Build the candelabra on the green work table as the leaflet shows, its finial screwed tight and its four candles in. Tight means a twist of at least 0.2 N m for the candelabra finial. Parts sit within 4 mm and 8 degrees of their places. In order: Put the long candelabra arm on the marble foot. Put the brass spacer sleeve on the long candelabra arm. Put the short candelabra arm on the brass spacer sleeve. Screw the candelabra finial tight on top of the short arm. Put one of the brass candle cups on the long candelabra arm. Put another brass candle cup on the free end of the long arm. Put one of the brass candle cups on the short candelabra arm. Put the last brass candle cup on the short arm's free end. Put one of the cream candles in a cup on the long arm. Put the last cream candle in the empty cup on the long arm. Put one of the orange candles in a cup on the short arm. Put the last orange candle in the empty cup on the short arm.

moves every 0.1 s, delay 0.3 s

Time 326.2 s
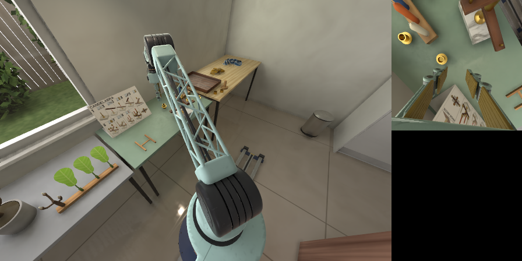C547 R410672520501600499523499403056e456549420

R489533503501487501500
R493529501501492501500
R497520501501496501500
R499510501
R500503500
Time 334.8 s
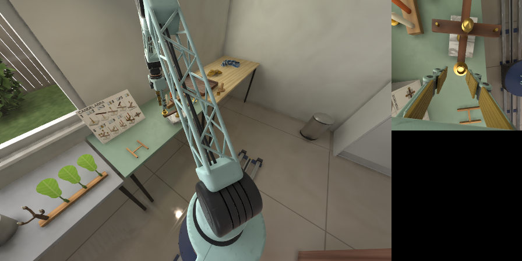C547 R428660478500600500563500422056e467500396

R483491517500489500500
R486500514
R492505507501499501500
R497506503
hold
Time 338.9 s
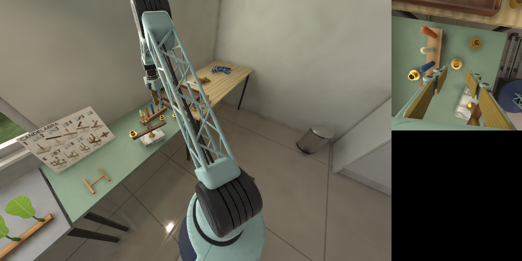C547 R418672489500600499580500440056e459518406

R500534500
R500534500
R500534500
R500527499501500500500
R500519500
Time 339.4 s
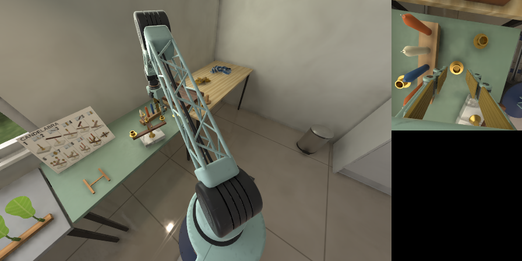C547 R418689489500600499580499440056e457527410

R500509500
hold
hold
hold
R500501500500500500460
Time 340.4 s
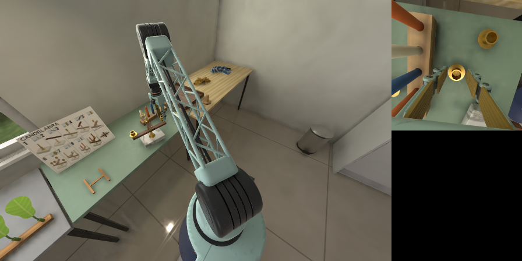C547 R418702489500600500580500440048e455535413

hold
hold
R500484499
R502468495
R506458485
R509460475
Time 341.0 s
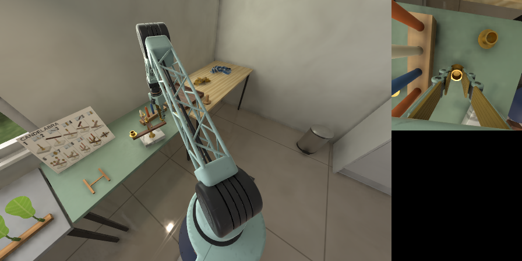C547 R418702489500600500580500440028e456533412

R511461467
R513463464
R514467463
R515469461
R515470460
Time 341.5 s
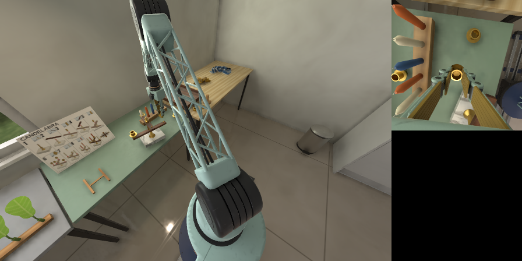C547 R422680477499600503580503441028e461509400

R515475460
R513486465
R510498473
R505504486
R501504496
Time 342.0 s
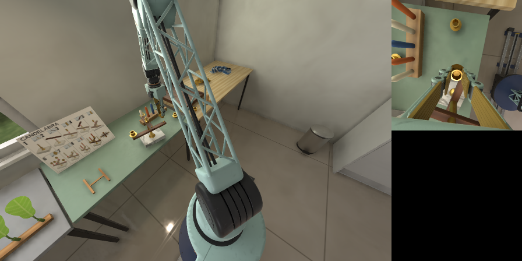C547 R430665456499600503580502441028e466490386

R500504500
R500504500
R500501500
hold
hold
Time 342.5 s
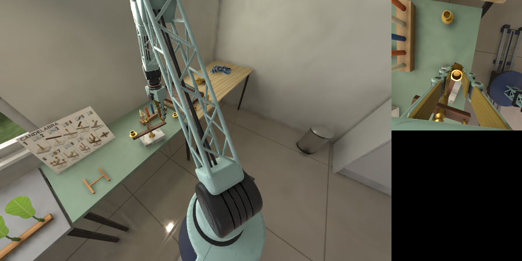C547 R432667451500600500580500440028e466490385

R500504500
R500508500
R500510500
R500509500
R500509500
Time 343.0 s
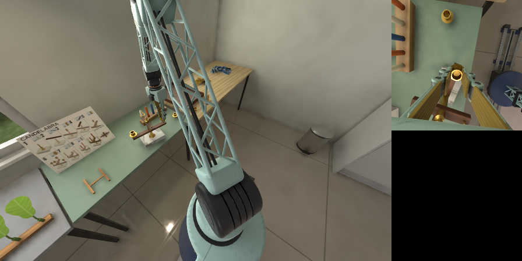C547 R432669451500600500580500440028e466491387

R500508500
R500504500
hold
hold
R500502500500500500528
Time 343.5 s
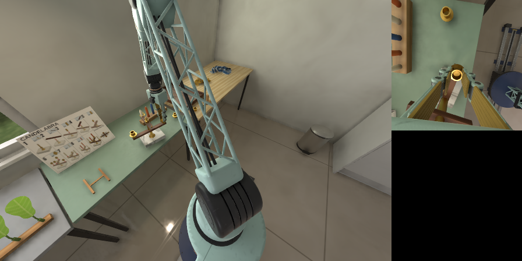C547 R432673451500600500580500440028e465494389

hold
hold
hold
hold
hold
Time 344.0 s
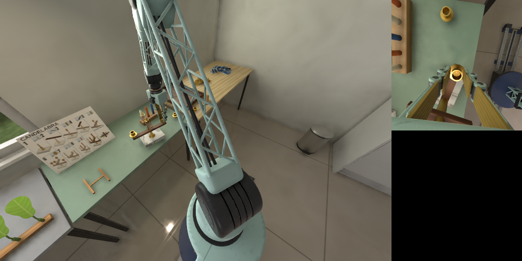C547 R432674451500600500580500441051e465494389

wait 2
R501484502
R502471507
R507473523
R512489539
R516504547
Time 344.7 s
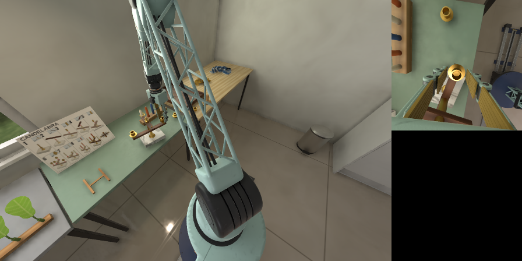C547 R432672451500600500580500441056e465492387

R516512547
R515520547
R516523545
R515525544
R514529543
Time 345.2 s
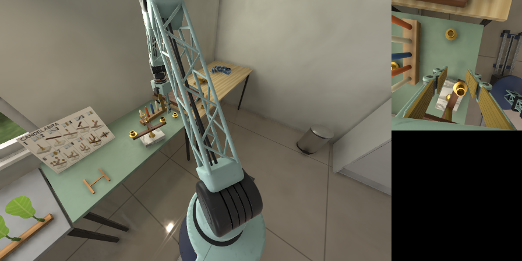C547 R438666470500600499580500441056e471498395

R513533538
R511536533
R508534523
R504528511
R501518504
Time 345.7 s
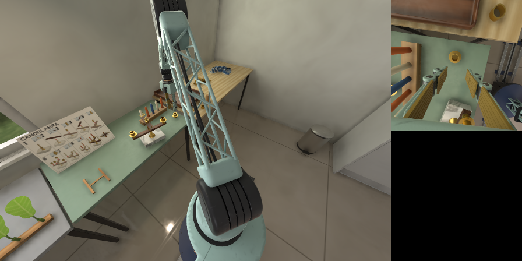C547 R446680494500600497580499441056e475518412

R501511501
hold
hold
hold
R499512500
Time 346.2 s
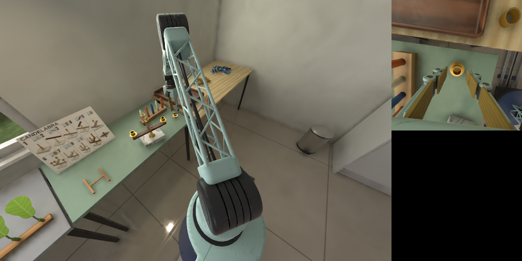C547 R448693500500600499580499441056e475529418

R499522500
R500524500
R500515500
R500507500
hold
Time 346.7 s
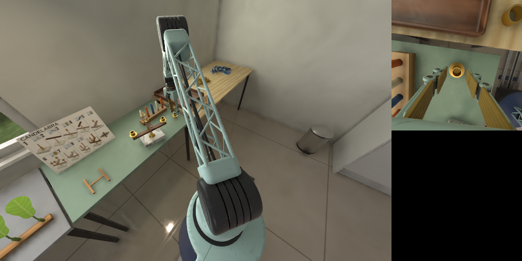C547 R448699500500600499580500441056e475533420

hold
hold
R500500500500500500460
R500500500500500500460
R500500500500500500460
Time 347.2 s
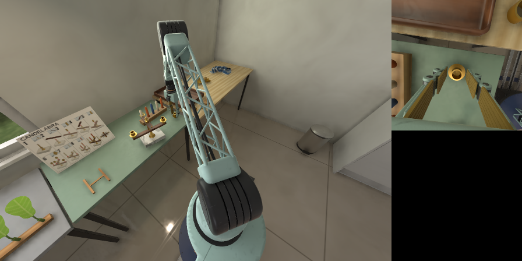C547 R448702500500600500580500441056e474534421

R500500500500500500460
R500500500500500500464
hold
hold
hold
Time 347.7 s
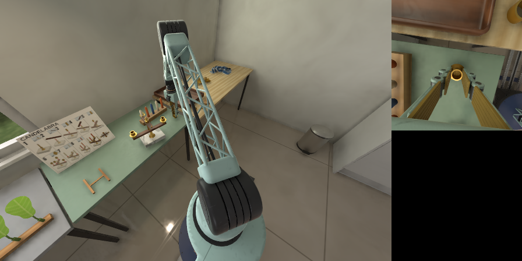C547 R448702500500600500580500441029e474534421

R500482500
R499464499
R498449494
R496448489
R494449481
R491451474
R489458466
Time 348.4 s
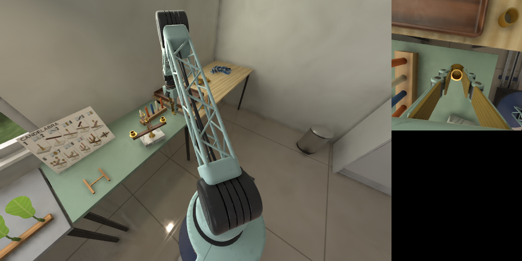C547 R447686498499600501580501441029e476520413

R487463460
R485471455
R483477451
R483482449
R483484449
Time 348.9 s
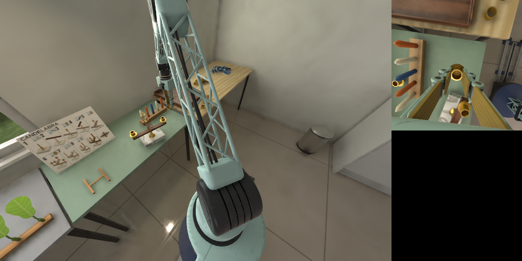C547 R441663481499600502580502440029e474497396

R483486448
R483486448
R482487447
R482487447
R482488448
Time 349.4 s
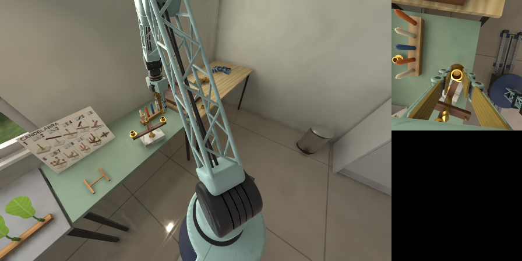C547 R432653453500600502580502440029e469482378

R483489449
R484493452
R487497459
R492501475
R496504490
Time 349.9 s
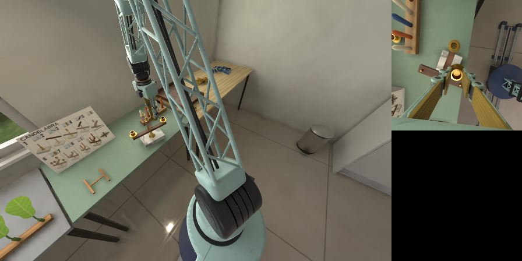C547 R423647425500600502580501440029e465471360

R499505498
R500504500
hold
hold
R500500499
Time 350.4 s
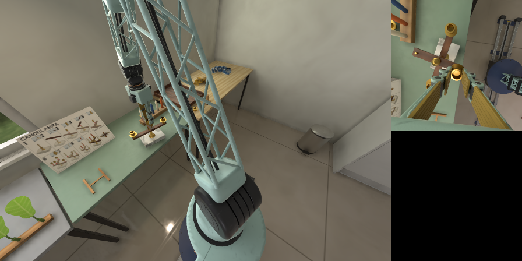C547 R420648416500600500580500441029e463470358

hold
R500500499
R500500499
hold
hold
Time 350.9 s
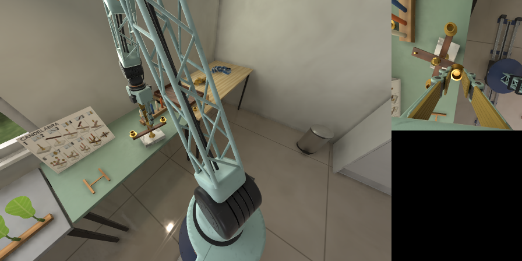C547 R420648416500600500580500441029e463470358

R500504500
R500508500
R500510500
R500509500
R500509499
R500508499
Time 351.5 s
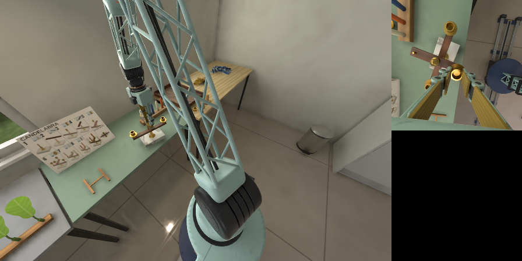C547 R420651416500600500580500441029e462472359

R500504499
hold
hold
R500502499500500500526
hold
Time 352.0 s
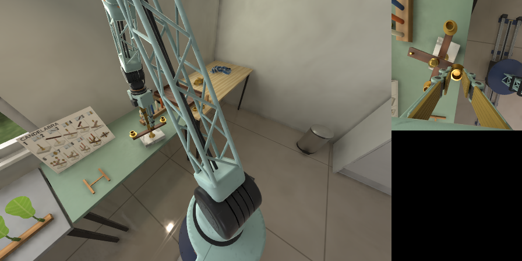C547 R420654416500600500580500441029e461473361

hold
hold
hold
hold
hold
hold
